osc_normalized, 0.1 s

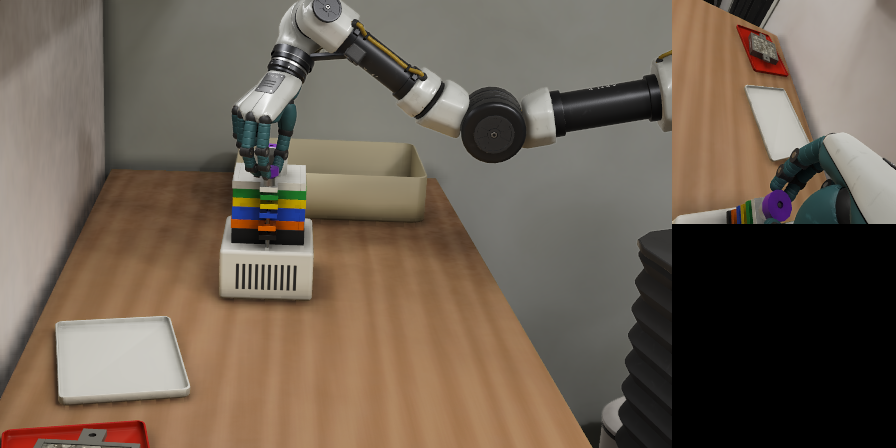R 668 -313 205, 0 0 -100, 72 69 0, 22, tips 15 28 124, 24 66 126, 6 65 125, -9 40 66, -21 39 59. Base. Camera 948 1263 623, -23 -93 -30, -97 22 5

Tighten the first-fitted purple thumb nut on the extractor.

[-0.005, 0.001, 0.001, -0.001, 0.001, -0.190, 0.61, 0.003, 0.017, -0.010, -0.001, -0.030, -0.003, 0.000, 0.000, 0.000, 0.000, 0.000, 0.000, 0.000, 0.000, 0.000, 0.000, 0.000, 0.000]
